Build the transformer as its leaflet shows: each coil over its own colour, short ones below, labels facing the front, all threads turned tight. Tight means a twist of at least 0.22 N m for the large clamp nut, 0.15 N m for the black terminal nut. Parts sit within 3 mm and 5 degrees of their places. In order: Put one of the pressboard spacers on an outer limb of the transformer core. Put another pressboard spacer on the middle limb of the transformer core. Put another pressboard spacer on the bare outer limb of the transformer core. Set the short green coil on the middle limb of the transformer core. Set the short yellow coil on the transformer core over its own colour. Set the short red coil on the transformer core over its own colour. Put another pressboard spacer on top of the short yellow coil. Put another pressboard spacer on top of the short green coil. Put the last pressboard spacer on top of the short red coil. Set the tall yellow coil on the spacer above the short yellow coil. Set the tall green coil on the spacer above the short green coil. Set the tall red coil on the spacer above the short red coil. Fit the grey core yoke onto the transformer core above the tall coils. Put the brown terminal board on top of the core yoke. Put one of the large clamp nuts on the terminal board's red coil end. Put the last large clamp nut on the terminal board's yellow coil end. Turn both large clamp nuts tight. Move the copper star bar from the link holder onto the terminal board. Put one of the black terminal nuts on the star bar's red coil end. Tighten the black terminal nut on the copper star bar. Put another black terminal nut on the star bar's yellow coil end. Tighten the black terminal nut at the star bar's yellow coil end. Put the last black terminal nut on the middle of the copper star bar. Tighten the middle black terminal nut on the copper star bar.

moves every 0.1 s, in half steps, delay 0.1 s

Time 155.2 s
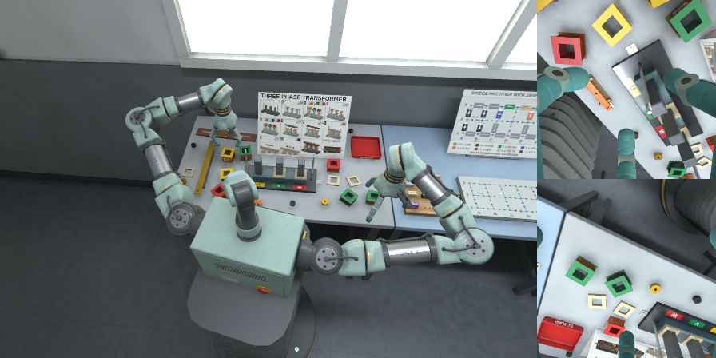C554 R592731392499600500401500515142t500418647i571541647m429541647e625694332 L453731469500600500511500599071t500544647i539478647m462478646e390681441

B511480546
B508484538
B506487529
B504491520
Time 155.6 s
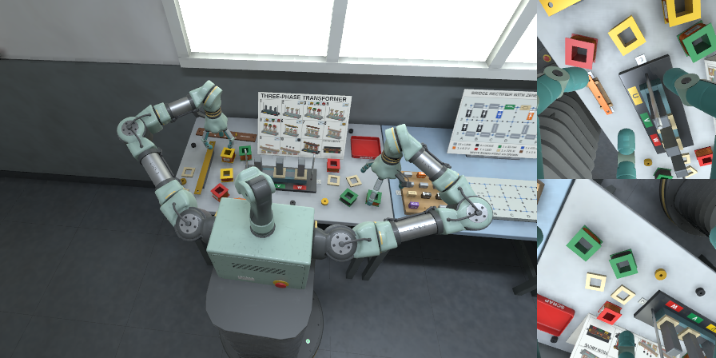C554 R593731409499600499400500502142t500418647i571541647m429541647e635694355 L446731466500600500498500600071t500544647i539478647m462478646e386681429

B502496511
hold
hold
hold
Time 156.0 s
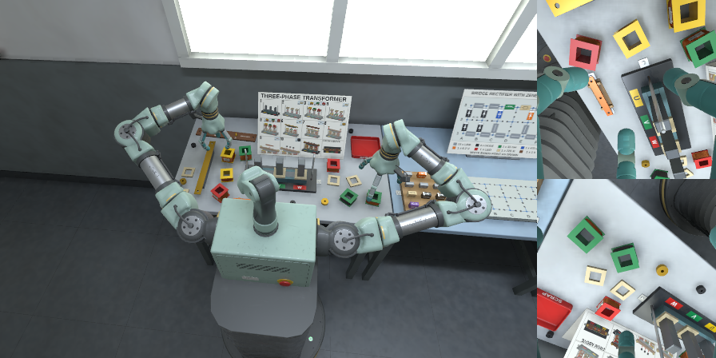C554 R592731412500600500400500499142t500418647i571541647m429541647e637694362 L443731465500600500495500600071t500544647i539478647m462478646e385681426

hold
hold
R505506503500494500500t500508500i493496500m507496500 L484510491500510500500t500503500i502499500m497499500
R508514507500484500500t500512500i490494500m510494500 L466524483500522500500
